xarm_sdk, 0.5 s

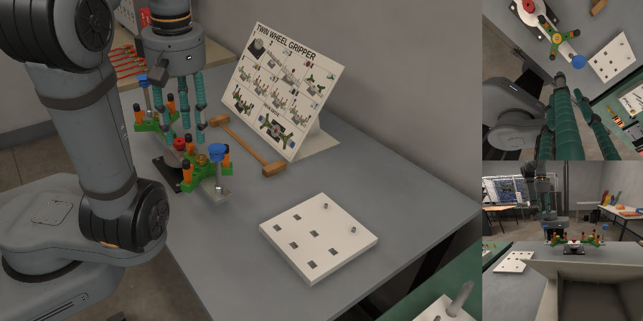R 345 30 1123, 1 0 -100, 100 -1 1, 52. Base. Camera 108 -519 1523, 43 65 -63, 83 -56 0
arm.set_servo_cartesian([344.7, 30.0, 1123.1, 179.5, -0.2, 89.6])
arm.set_gripper_position(343)
base.move(0.0, 0.0, 0.0)

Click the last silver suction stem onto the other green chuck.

arm.set_servo_cartesian([343.1, 29.9, 1123.1, 180.0, -0.1, 89.6])
base.move(0.0, 0.1, 0.0)
